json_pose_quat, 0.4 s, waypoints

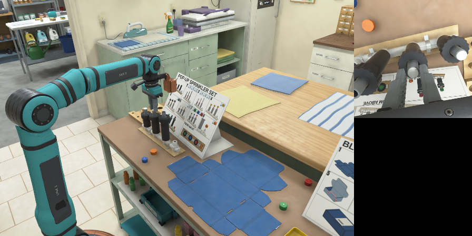R 646 -61 173, 0 0 -100, 38 92 0, 22. Base. Camera -327 -784 793, 74 45 -49, 50 -87 -4
{"arm": {"position": [0.646, -0.061, 0.173], "rotation": [0.001, 0.195, 0.981, -0.001], "gripper": 0.022}, "base": [0.000, 0.000, 0.000]}

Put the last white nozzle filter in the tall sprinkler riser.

{"arm": {"position": [0.648, -0.060, 0.182], "gripper": 0.033}}
